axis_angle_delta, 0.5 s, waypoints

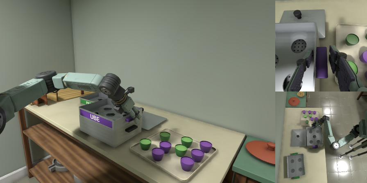R 790 -55 126, 62 16 -77, 20 -98 -4, 42. Base. Camera 265 -701 485, 63 73 -27, 76 -64 2

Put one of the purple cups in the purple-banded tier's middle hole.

position: 2.2 -6.5 4.8; rotation: -0.09 -0.01 -1.00 5.5; gripper: 6.4
base: 0.0 0.0 0.0
